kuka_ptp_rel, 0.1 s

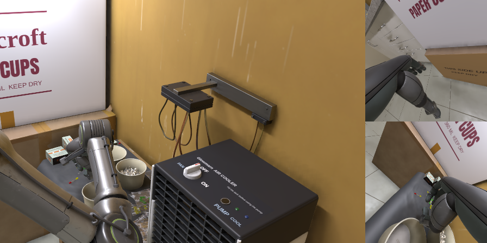R joints -3 52 126 59 -66 -25, 481 -412 68, 21 -13 -97, 66 75 4, 6, tips 21 39 128, 21 73 130, 7 52 88, -12 48 78, -25 47 71. L joints 5 65 144 50 -90 48, 448 407 184, 0 0 -100, -100 0 0, 114, tips 18 13 147, 25 -124 148, 5 -125 149, -15 -125 145, -33 -123 122. Torso joints 339. Camera -506 -772 807, 88 7 -46, 13 -99 9

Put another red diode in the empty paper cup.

R: PTP_REL {A1 1.97, A2 -2.49, A3 -2.99, A4 1.18, A5 -3.11, A6 -2.06}
R: GRIP(5.8)
